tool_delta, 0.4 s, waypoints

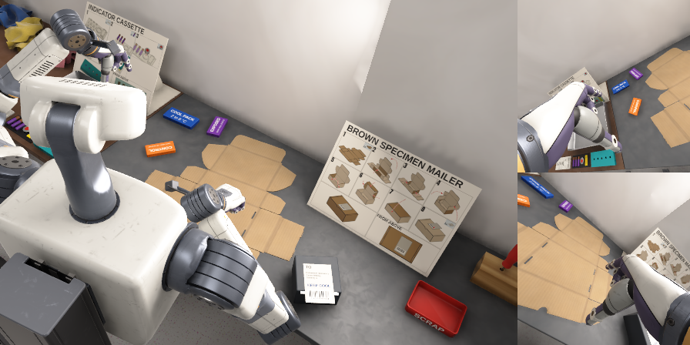R -32 979 758, 5 99 10, 49 -11 87, 72, tips 15 -12 123, 16 106 124, 6 44 74, -10 40 67, -21 39 60. L -347 759 1041, 0 100 0, -39 0 -92, 72, tips 15 12 123, 16 -105 124, 6 -44 74, -10 -40 66, -21 -39 60. Base. Camera 1134, 5 73 68, 100 -6 0

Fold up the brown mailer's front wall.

R512493515501499496486t500511501i500489501m500500501r500500500l500500501 L529501527499501518488t500493501i500507501m501500501r500500500l500501500 B500500500
